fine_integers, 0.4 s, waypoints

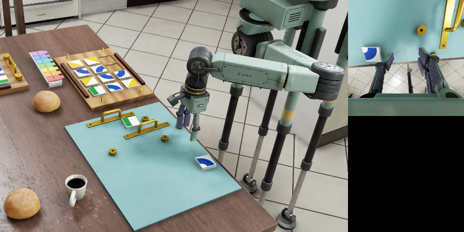R 565 122 69, 0 -1 -100, -14 -99 1, 60. Base. Camera 1369 1023 986, -51 -63 -59, -82 57 11
56483,12199,6887,31273,-2224,23,6027,0,0,0

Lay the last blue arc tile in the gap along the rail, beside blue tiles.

56723,22387,5606,31348,-2537,62,6027,-16,10,0
